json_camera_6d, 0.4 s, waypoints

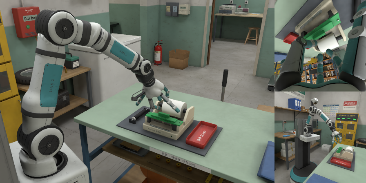R 113 55 1210, 39 64 66, 44 -76 48, 38, tips 0 -27 146, 113 -37 129, 16 22 147, -16 22 147, -113 -37 129. Camera 711, -2 -92 -39
{"arm": {"position": [0.113, 0.055, 1.210], "rotation": [-0.807, -0.105, 0.581, 0.441, -0.761, 0.475], "gripper": 0.038, "thumb": [0.000, -0.027, 0.146], "index": [0.113, -0.037, 0.129], "middle": [0.016, 0.022, 0.147], "ring": [-0.016, 0.022, 0.147], "little": [-0.113, -0.037, 0.129]}}

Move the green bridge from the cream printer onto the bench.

{"arm": {"position": [0.123, 0.069, 1.226], "rotation": [-0.824, -0.144, 0.548, 0.515, -0.593, 0.619], "gripper": 0.020, "thumb": [0.000, -0.020, 0.144], "index": [0.112, -0.037, 0.130], "middle": [0.012, 0.016, 0.144], "ring": [-0.012, 0.016, 0.144], "little": [-0.112, -0.037, 0.130]}}
